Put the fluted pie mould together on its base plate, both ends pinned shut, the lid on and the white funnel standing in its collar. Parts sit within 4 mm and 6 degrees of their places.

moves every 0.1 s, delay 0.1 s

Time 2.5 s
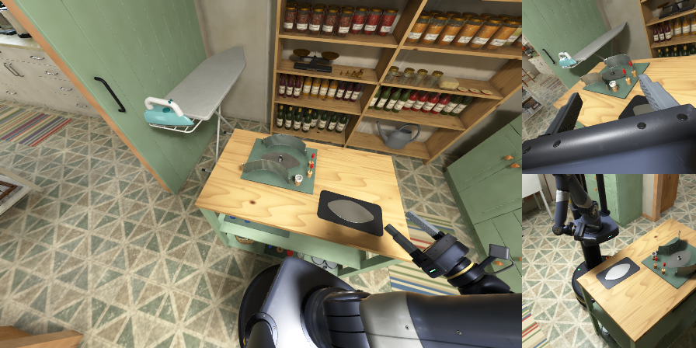C554 R596619297449518584586515549077e588533243

R515522533487489497460
R514522539486490495460
R513521543487491494463
R510519546488491493500
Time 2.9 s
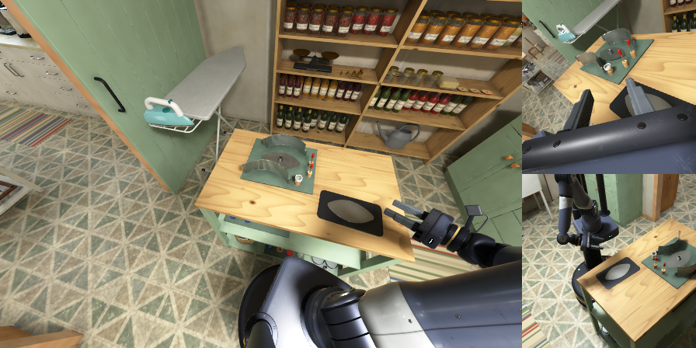C554 R602628314438537569578520559041e593537255

R507517548489492493500
R503515549491494493500
R500513550493495492500
R496511551494496492500
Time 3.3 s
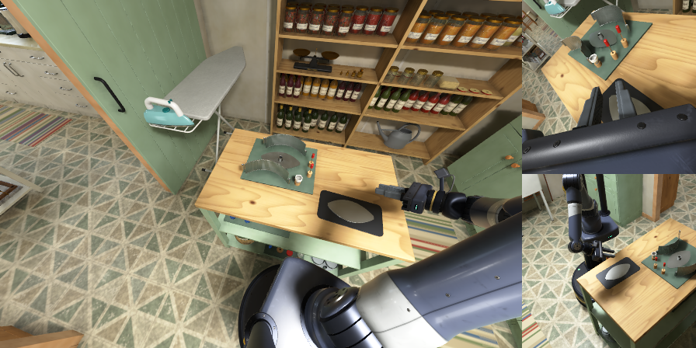C554 R604636335436553556574521564022e594542269

R493509550495497492500
R489507550496497493500
R487505550497497493500
R484504549498498493500
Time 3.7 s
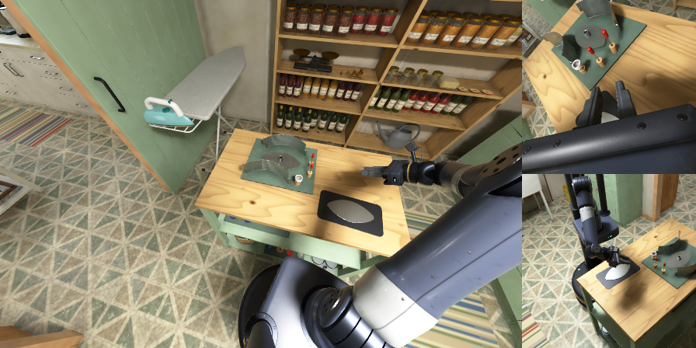C554 R600639358440564548572517567022e591547282

R480503548499498493500
R477501547500498494500
R475500545501499494500
R473499544502499495500
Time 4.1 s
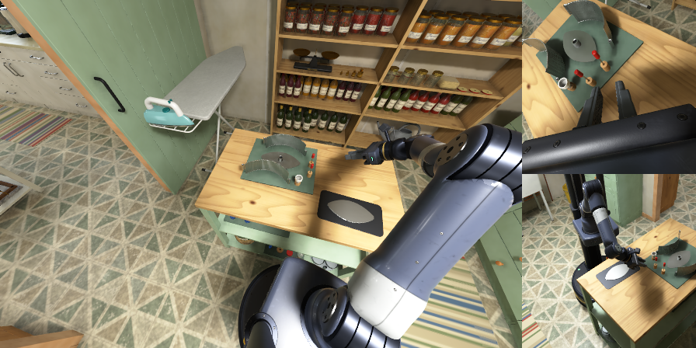C554 R590641379445570545571511569022e585552293

R470497542502499495500
R468497541502499496500
R466495539503500496500
R467496534503500497500
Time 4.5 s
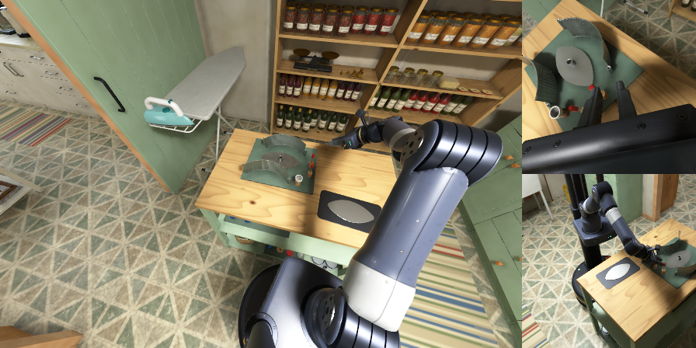C554 R574640399449572547570504571022e577556301

R470495528503499498500
R478496520
R485496513502500499500
R492497505
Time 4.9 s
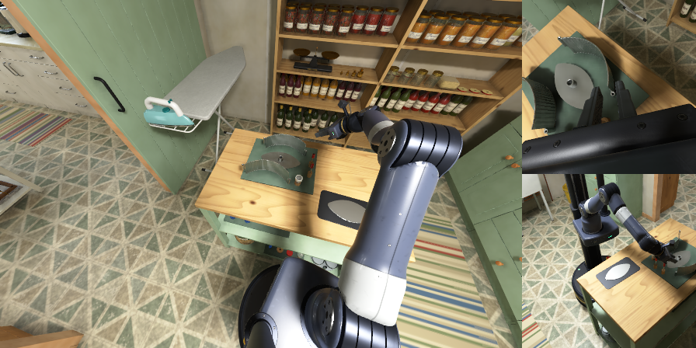C554 R565638407450572548570501572022e572559306

hold
R500499499
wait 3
R501498498
R501498497
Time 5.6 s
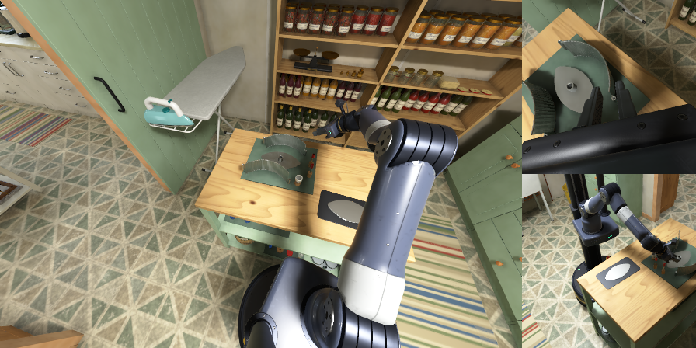C554 R564638408450572548570500572022e571559306

hold
hold
hold
R495507502
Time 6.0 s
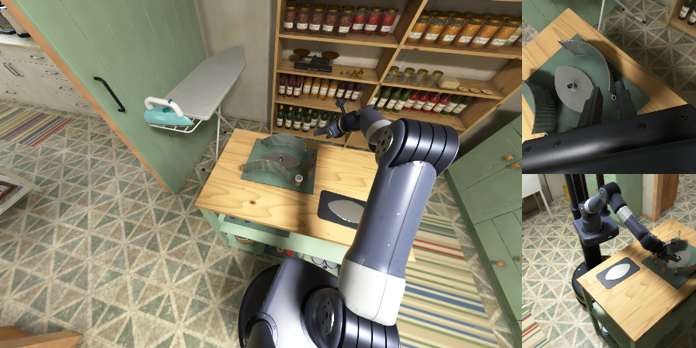C554 R565638407450572548570500572022e571559306

R490516505
R485527509501501500500
R482532513
R479536516
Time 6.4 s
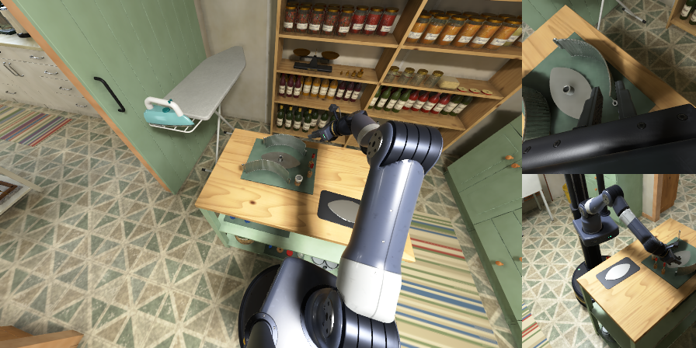C554 R559649412451572549570500571022e569565311

R478535518500501499500
R481529517
R484522514501500500500
R487517511
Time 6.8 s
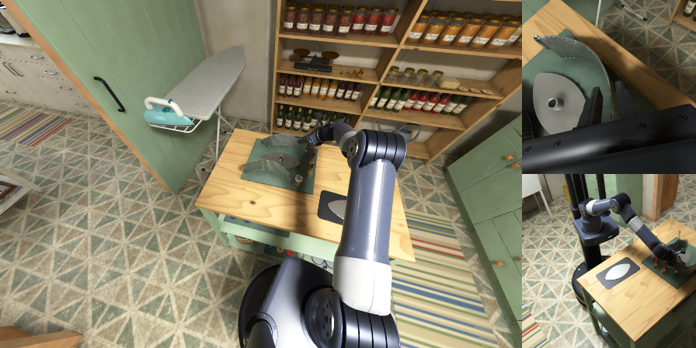C554 R550663419451572549571499571022e565577319

R491512509
R496506504
R499502500
hold
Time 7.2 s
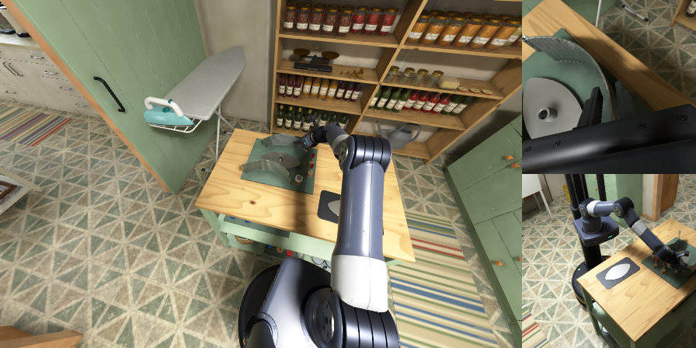C554 R547667422451572550571499571022e564581321

R500499499500500500478
hold
hold
hold
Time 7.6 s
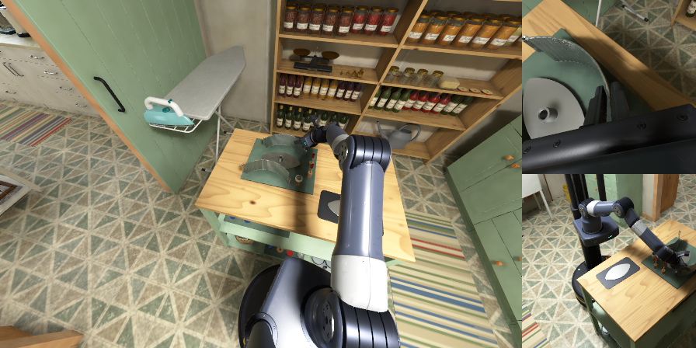C554 R547667422451572549571499571005e564581321

hold
hold
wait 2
R500488499
R501476498
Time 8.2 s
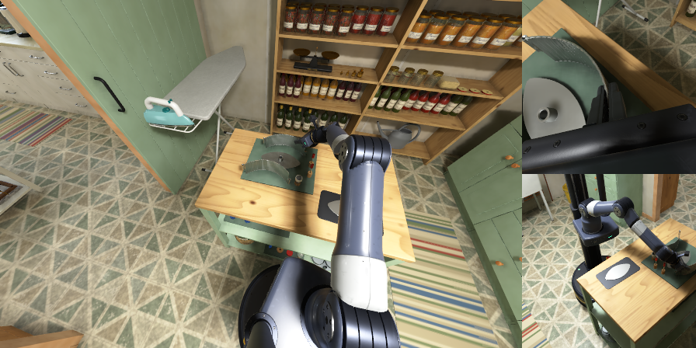C554 R547665422451572549571499571004e564580320

R503464495
R506459490
R513455482500501501500
R521459473
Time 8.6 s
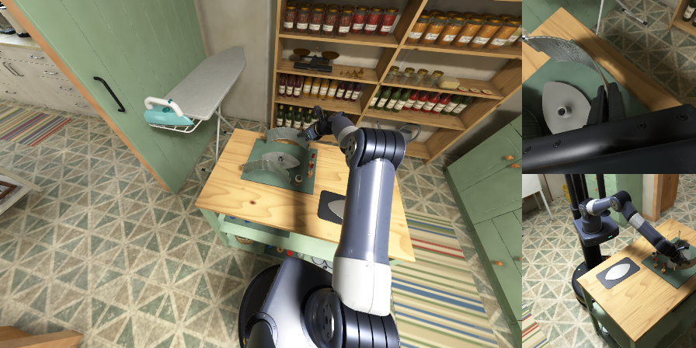C554 R550649418452572550571499570004e565568314

R527471465500501500500
R530482460500501500500
R532491458500501500500
R534496457500501500500
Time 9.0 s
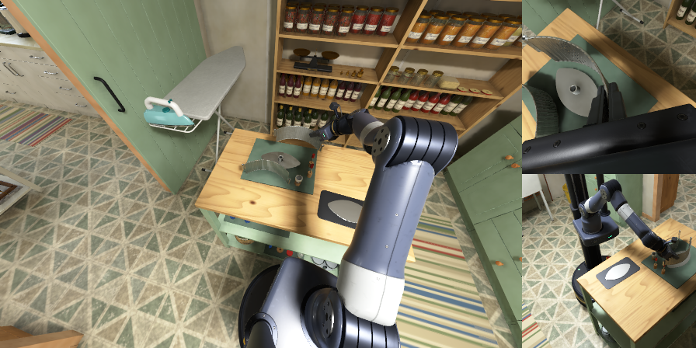C554 R563640402453572551572499569004e570554302

R535498456
R534499456500501500500
R534499456
R533499456500501500500
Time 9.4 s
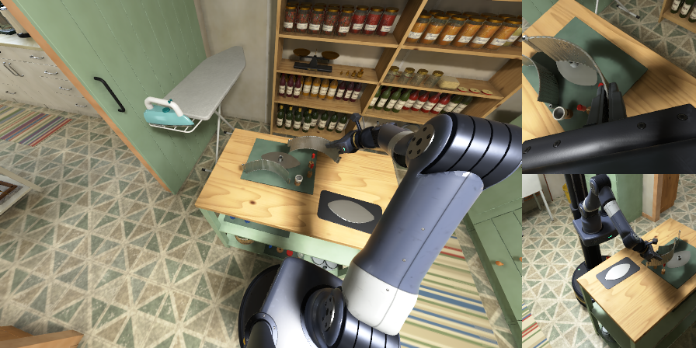C554 R578639383454572552573499568004e576547291

R533499456
R534498456499501500500
R534501457499502500500
R534505456
